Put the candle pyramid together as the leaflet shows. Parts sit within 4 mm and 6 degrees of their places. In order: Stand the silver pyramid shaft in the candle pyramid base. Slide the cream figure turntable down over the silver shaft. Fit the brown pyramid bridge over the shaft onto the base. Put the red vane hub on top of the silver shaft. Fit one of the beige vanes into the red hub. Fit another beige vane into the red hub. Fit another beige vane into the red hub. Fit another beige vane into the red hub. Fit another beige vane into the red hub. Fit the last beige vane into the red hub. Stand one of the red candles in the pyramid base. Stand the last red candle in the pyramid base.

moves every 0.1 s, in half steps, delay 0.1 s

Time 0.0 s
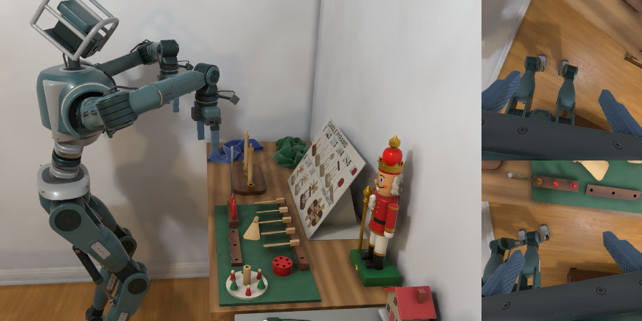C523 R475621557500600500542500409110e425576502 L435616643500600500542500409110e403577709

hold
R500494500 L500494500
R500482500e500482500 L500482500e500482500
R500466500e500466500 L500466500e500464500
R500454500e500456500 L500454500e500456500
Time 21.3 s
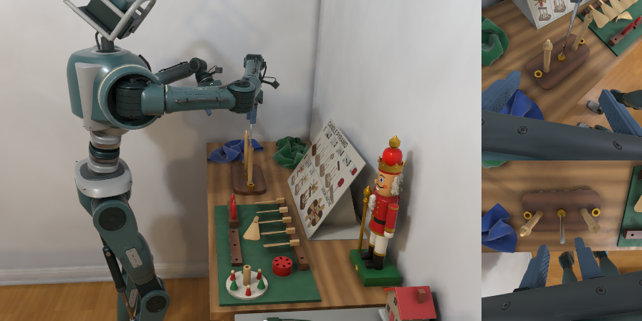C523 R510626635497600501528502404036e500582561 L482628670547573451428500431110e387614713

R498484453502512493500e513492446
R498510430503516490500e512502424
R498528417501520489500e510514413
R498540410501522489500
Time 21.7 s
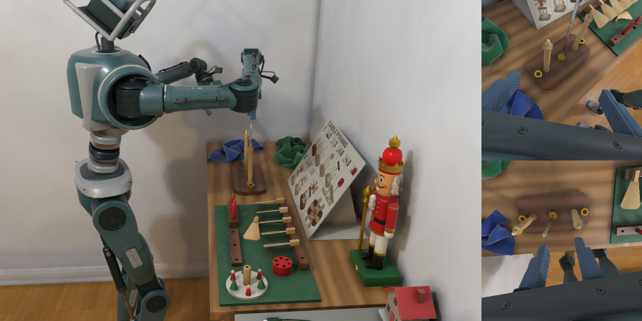C523 R510622625503600502519501402036e503580550 L482628670547573451428500431110e387614713

R497544406500522487500
R496542404499522486500
R497540406497522487500
R498538404499522488500
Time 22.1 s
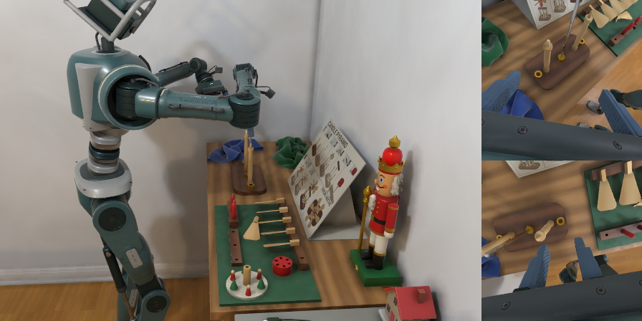C523 R509631604514599501502501400036e502585529 L482627670547573451428500431110e387614713

R497538403499522488500
R496536401497524487500e469504415
R496534401496524485500
R496534401496522485500
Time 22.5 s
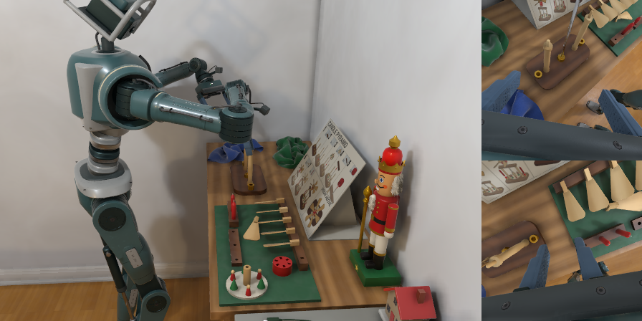C523 R508640582524597497485500401036e497588509 L482627670547573451428500431110e387614713

R496534398494522487500
R496532398494524487500
R496532398493524488500
R495532400494522489500
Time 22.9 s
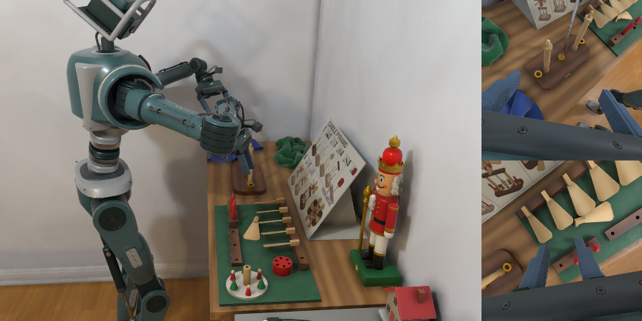C523 R507647560533594489467500405036e486588492 L482628670547573451428500431110e387614713

R495532400493522488500
R495532397493524488500
R495532397493524488500
R495532400491524489500
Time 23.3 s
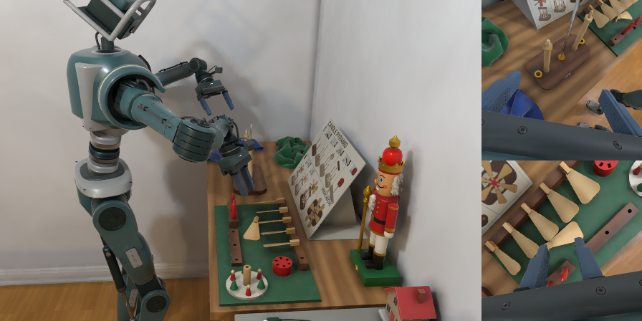C523 R506654537539589478451500413036e472586478 L482628670547573451428500431110e387614713

R494532398491524489500
R494530398491522489500
R494530398489522489500
R494532398489524489500
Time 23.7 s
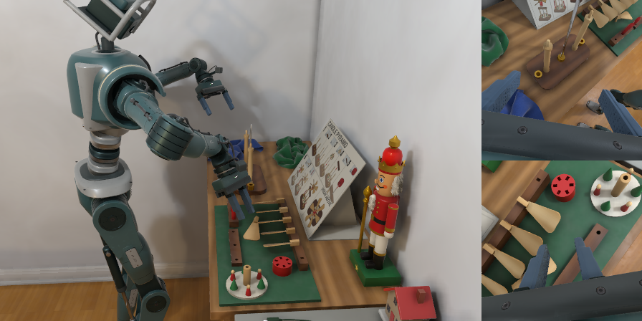C523 R505661515542584465436499423036e460581470 L482628670547573451428500431110e387614713

R494532398490524490500
R492530399489522493500
R493526407489522493500e481496492 Le500500500
R494522428492518493500
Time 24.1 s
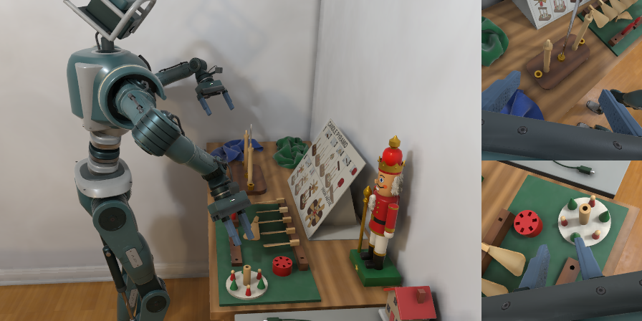C523 R503668492540577451424499436036e454578468 L482628670547573451428500431110e387614713

R496514450493512495500
R496508472
hold
hold
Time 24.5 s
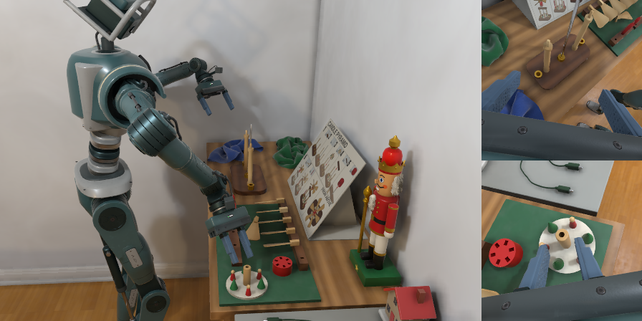C523 R502671480538573443418499443036e452578467 L482628670547573451428500431110e387614713

hold
hold
R507510489
R513520477
R514524476
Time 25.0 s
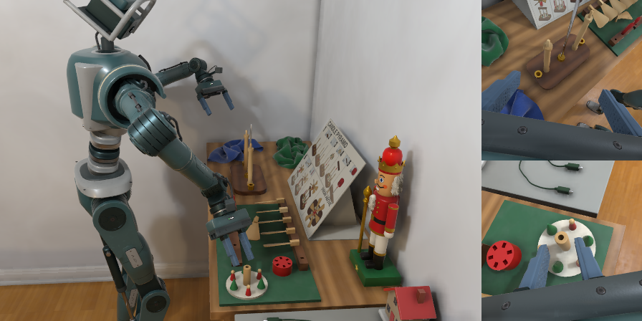C523 R503673478538573443418498443036e453578467 L482628670547573451428500431110e387614713

R512520483
R509516488
R505512491
R505508493
